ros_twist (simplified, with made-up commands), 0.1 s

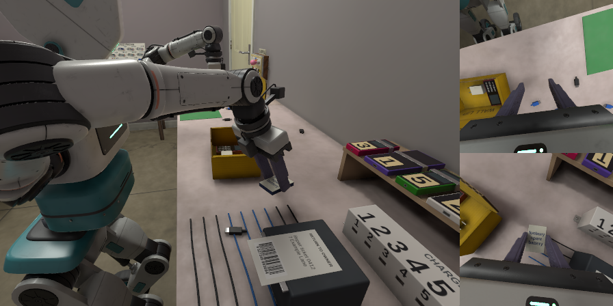R 561 -168 82, 37 18 -91, 46 -89 1, 48. L 437 348 139, 0 0 -100, 1 100 0, 65. Camera 405 -637 405, 8 89 -46, 100 -10 -1

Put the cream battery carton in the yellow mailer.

right_twist: {linear: {x: -0.211, y: 0.019, z: 0.066}, angular: {x: 0.04, y: -0.01, z: -0.34}}
right_gripper: {position: 0.046}
left_twist: {linear: {x: 0.000, y: 0.000, z: 0.000}, angular: {x: 0.00, y: 0.00, z: 0.00}}
left_gripper: {position: 0.065}
